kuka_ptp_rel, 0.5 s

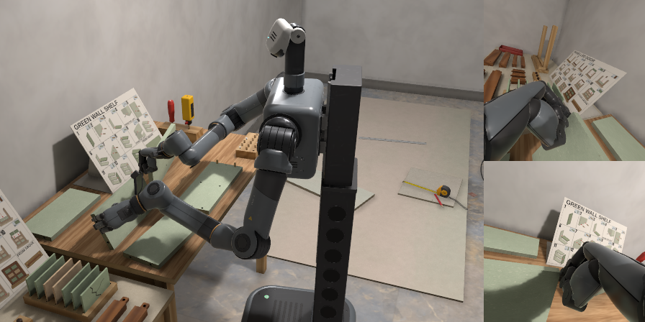R joints 48 27 -68 103 3 -99 114, 588 -5 122, 32 9 -94, 79 -58 21, 0, tips 24 43 81, 23 47 124, 6 44 75, -13 40 67. L joints 5 32 -25 105 -27 -61 137, 635 290 115, 80 -23 -55, -30 -95 -4, 0, tips 23 -44 81, 24 -49 125, 6 -44 75, -13 -40 67. Torso joints 618. Base. Camera -96 1562 1092, 17 -86 -48, -98 -19 -1

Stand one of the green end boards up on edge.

R: PTP_REL {A1 -2.26, A2 -0.12, A3 -6.26, A4 5.31, A5 -10.07, A6 -5.26, A7 4.98}
L: PTP_REL {A1 -9.61, A2 1.41, A3 1.48, A4 4.91, A5 -9.74, A6 6.40, A7 9.66}
L: SET_index({index_x 0.0, index_y 2.5, index_z -2.2})
